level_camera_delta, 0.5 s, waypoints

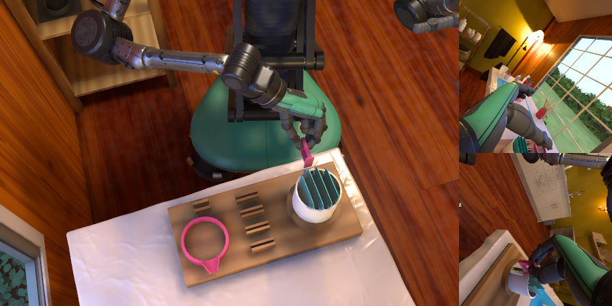R 123 821 420, 14 86 -50, 95 1 30, 3, tips 15 36 124, 23 55 125, 7 54 126, -10 42 56, -22 42 51. L 303 574 443, -92 13 -36, -34 17 93, 96, tips 15 12 123, 21 -106 124, 4 -106 125, -13 -107 122, -28 -104 102. Camera 1716, -3 90 44, 100 3 0

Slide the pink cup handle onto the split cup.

R502506494501496500497t502516494i498492497m498492496r500500500l500500500 L500500500
